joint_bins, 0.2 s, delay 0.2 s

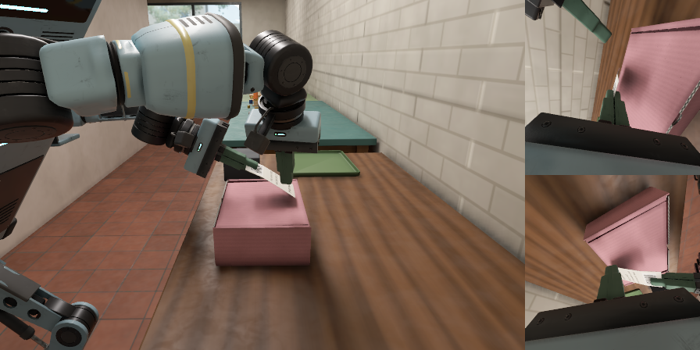R joints 143 12 -110 42 -47 77 -50, 704 -92 161, 8 40 -91, -97 24 2, 0. L joints 127 15 -91 104 27 -88 0, 637 1 150, 90 -1 -43, -43 0 -90, 0. Torso joints 276. Base. Camera 672 -669 358, -2 95 -32, 100 1 -1

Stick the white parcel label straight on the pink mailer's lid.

123 118 128 127 126 120 135 0 123 128 122 132 121 126 134 0 128 128 128 128
